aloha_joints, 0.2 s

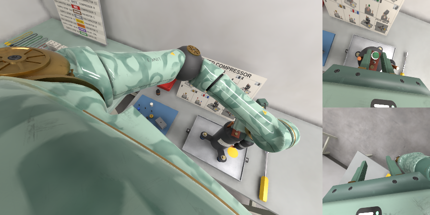R joints 42 80 -51 107 111 -125 8, 327 -515 320, -19 -31 -93, -87 50 1, 55. L joints 74 -3 -102 85 79 -110 -31, 453 -46 261, 50 18 -85, 34 -94 0, 28. Torso joints 486. Base. Head 44 59. Camera 75 47 748, 37 36 -86, 69 -72 0
[1.297, -0.050, -1.781, 1.476, 1.375, -1.916, -0.535, 0.26, 0.727, 1.388, -0.887, 1.864, 1.941, -2.178, 0.143, 0.50, 0.486, 0.000, 0.000, 0.000, 0.768, 1.030]

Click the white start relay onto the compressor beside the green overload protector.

[1.353, -0.039, -1.748, 1.530, 1.462, -1.984, -0.502, 0.26, 0.726, 1.389, -0.887, 1.864, 1.941, -2.177, 0.143, 0.50, 0.486, 0.000, 0.000, 0.000, 0.766, 1.029]
